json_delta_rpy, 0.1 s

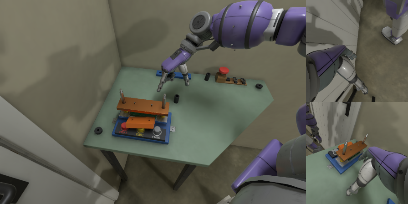R 427 -344 926, -20 5 -98, 37 93 -3, 72, tips 15 -12 123, 15 106 124, 7 44 74, -10 40 66. L -34 331 403, -62 17 -76, -78 -7 62, 96, tips 15 12 123, 21 -106 124, 4 -106 125, -13 -107 122. Base. Head -36 50. Camera 149 -45 1308, 52 -38 -77, -59 -81 0

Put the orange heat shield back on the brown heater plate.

{"right": {"position": {"x": -3.1, "y": 16.2, "z": 17.8}, "rotation": {"roll": -0.9, "pitch": -1.1, "yaw": -1.3}}}
